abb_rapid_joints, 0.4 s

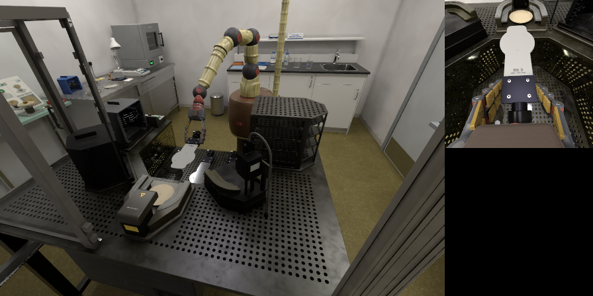R joints 5 2 72 58 59 19 -78, 769 14 303, 60 22 -77, 35 -94 0, 78. Torso joints 254. Base. Camera 1482 682 882, -69 -46 -55, -54 84 -4
MoveAbsJ [4.9,2.5,71.7,58.5,59.4,18.7,-78.0], vmax, fine, tool0;
g_MoveTo 77.5;
Set_torso [254.2];
Set_base [0.0,0.0,0.0];

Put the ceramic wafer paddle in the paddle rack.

MoveAbsJ [9.3,-4.4,77.4,60.7,63.7,30.7,-97.0], vmax, fine, tool0;
g_MoveTo 54.6;
Set_torso [251.4];
Set_base [0.1,-0.2,0.0];
